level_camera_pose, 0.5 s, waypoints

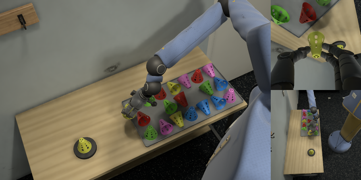R -140 1379 914, -48 86 18, -35 0 -94, 31, tips 0 -28 176, 15 28 178, -15 24 178. Base. Camera 1570, -6 80 59, 100 8 0
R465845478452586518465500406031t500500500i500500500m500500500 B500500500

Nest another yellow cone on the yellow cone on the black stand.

R438842465451585518466500406015t500509497i500492498m500492498
